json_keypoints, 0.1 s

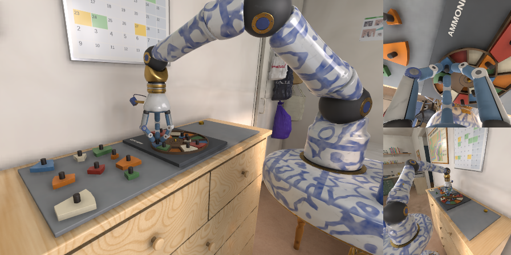R 520 268 59, 0 1 -100, -16 -99 -1, 21, tips 0 -19 146, 16 9 146, -16 9 147. Base. Camera 26 662 266, 63 -73 -27, -75 -66 2
{"arm": {"points": [519.9, 266.9, 179.1, 523.4, 288.6, 59.4, 516.8, 248.1, 58.8], "thumb": [0.0, -18.6, 146.5], "index": [15.9, 9.1, 146.3], "middle": [-16.3, 9.0, 146.6]}, "base": [0.0, 0.0, 0.000]}

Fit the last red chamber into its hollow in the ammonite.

{"arm": {"points": [519.1, 265.9, 209.8, 522.8, 288.7, 90.1, 515.9, 246.1, 89.5], "thumb": [0.0, -18.9, 146.6], "index": [16.9, 9.9, 146.4], "middle": [-17.4, 9.8, 146.7]}, "base": [-0.1, 0.1, 0.000]}
